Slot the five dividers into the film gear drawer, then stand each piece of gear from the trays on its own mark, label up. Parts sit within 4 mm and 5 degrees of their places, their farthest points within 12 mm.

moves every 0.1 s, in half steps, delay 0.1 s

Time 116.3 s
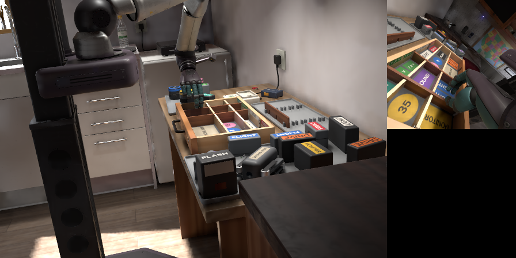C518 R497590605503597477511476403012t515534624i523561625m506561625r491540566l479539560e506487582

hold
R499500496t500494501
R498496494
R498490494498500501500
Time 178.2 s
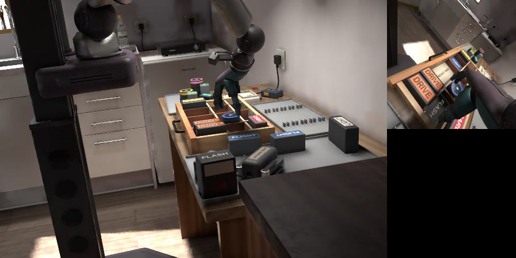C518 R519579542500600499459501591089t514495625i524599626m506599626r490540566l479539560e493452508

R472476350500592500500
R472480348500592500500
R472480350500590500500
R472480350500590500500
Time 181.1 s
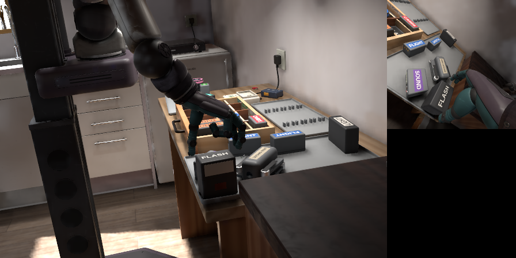C518 R504578460500600499598500522089t514495625i524599626m506599626r490540566l479539560e448448476

R500536506
R499524504t500504500
Rt500503500i500496500m500495500
Rt500504500i500496500m500495500
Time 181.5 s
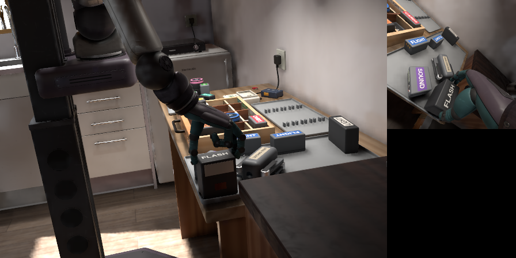C518 R504583460500600499597501522079t515499625i524593626m506593626r490540566l479539560e448452473

Rt500499500i500496500m500495500
Rt500502500i500499500m500499500
Rt500509501i500497501m500497500r500501499l500500498
Rt501517501i500495501m500495500r500500497
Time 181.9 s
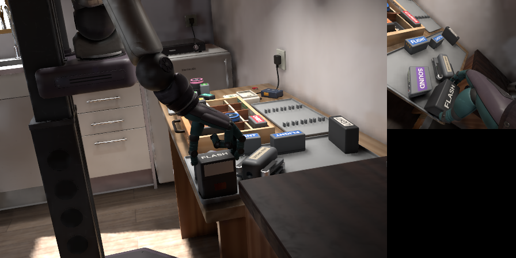C518 R504583460500600499598500522077t515499624i524592626m506591626r490540566l479539559e448452473

Rt500518501i500493501m500493500l501500497
R501486502m500492499r500500497
R501468502r500500497l501500498
R501438502i499492500r500500497l500500498e509452545
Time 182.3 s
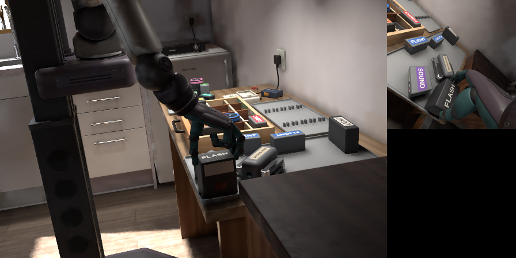C518 R504582460500600499598500522075t515501625i524592626m506591626r490540562l479539557e448451473

R499410504t501515500r500500497l500500498
R503382516500508500500
R508370535500518500500r500501497l500501498
R519390572499540498500
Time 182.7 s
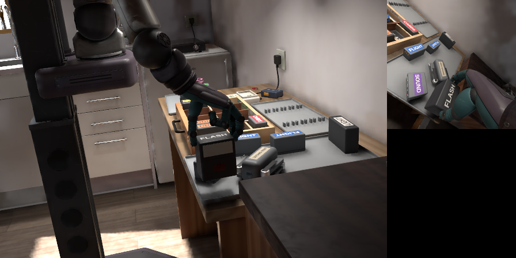C518 R505567462500600499598500519075t515501625i524591626m506591625r491540559l479540554e448439486

R528424602499558498500
R525460605499560498500i500493500r499501498l500501498
R516482589502550501500
R508496569503538503500
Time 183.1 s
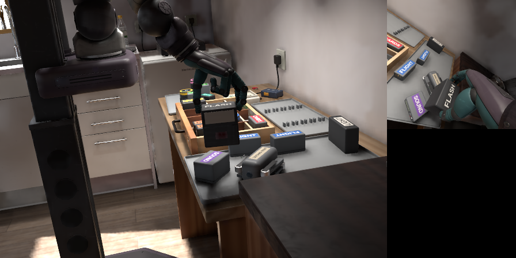C518 R510557476501600498600499491075t515501625i524591626m506591625r490541556l478541552e443430498

R507500558503532503500r500502499
R508502556502530501500e551480560
R510500553500530500500e561480572
R510500549500528500500e559484572
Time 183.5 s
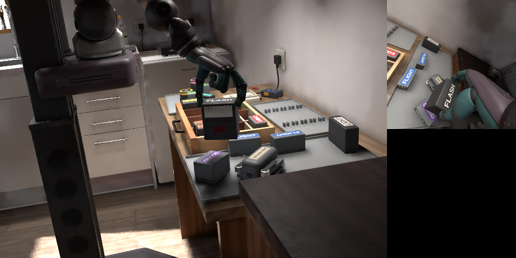C518 R511557485500600500597500475075t515501625i524591625m506591625r490543556l478541551e449427506

R511498543498526501500e552488570
R509498539498524501500e545490568
R509498537500524500500e540494565
R507500538500522500500e541496569
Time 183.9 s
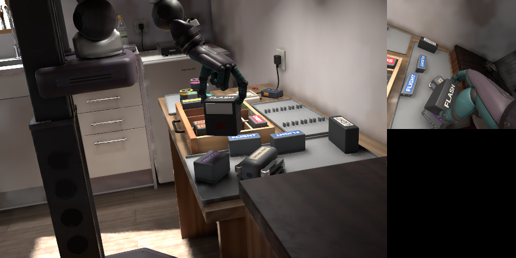C518 R512558491499600499593500462075t515501625i524591625m506591625r490543556l478541551e457425516

R507500538500522500500e548498584
R507500538500522500500e552500599
R509498537500522500500e554506613
R509496539500522500500e550510625
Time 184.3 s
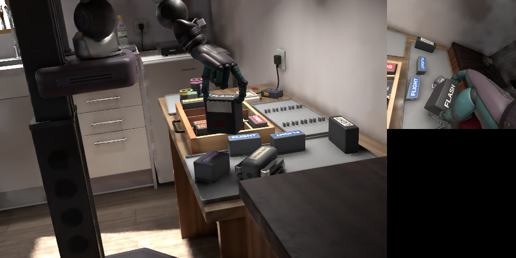C518 R513558496499600500588501453075t515501625i524591625m506591625r490543556l478541551e462425525

R510496541498524501500e545518637
R511496543498526501500e536524644
R511496545498526499500e528530644
R514496546499526498500e516532637
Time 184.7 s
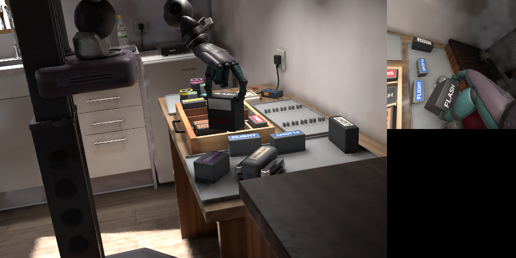C518 R515558503499600500580501440075t515501625i524591625m506591625r490543556l478541551e471428550

R512496547499526498500e505534628
R512496547499526498500e495534618
R516498560500534500500e481540627
R523498583500548500500e463544634
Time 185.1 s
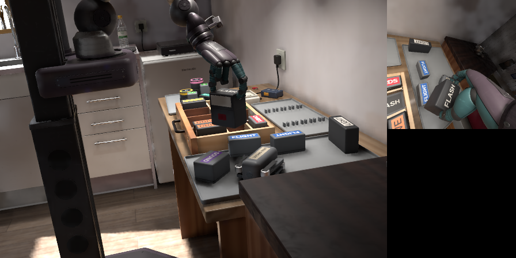C518 R517558511499600500571501429075t515501625i524591625m506591625r490543556l478541551e471433569

R528502609498564501500e451546631
R534506630498576499500e454540605
R533518638499580498500e477534569
R529532625499574498500e507532538
